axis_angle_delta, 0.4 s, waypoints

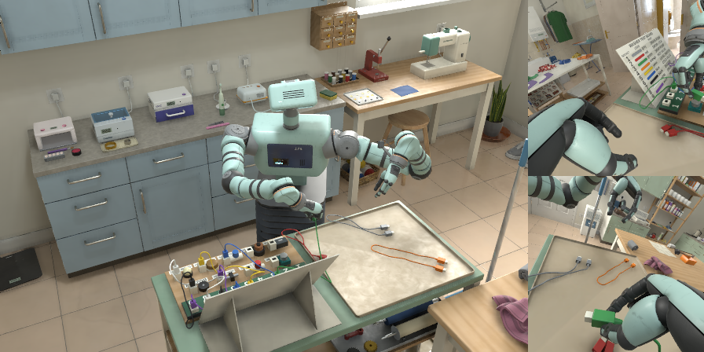R 512 116 173, -34 4 -94, 9 100 1, 2, tips 11 29 104, 17 49 105, 5 38 53. L 429 334 243, 0 -50 -86, -100 0 0, 16, tips 13 -19 105, 12 -59 105, 5 -36 62. Base. Camera 1986 127 1320, -83 -11 -55, -11 99 -2

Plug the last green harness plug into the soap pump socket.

right position: 2.3 -5.1 2.1; rotation: 0.02 -0.80 0.59 24.9; gripper: 0.0; thumb: 0.6 1.7 -0.7; index: 0.0 -1.9 -0.8; middle: 0.0 0.0 0.0
left position: 0.0 0.0 0.0; gripper: 1.6; thumb: 0.0 0.0 0.0; index: 0.0 0.0 0.0; middle: 0.0 0.0 0.0
base: 0.0 0.0 0.0
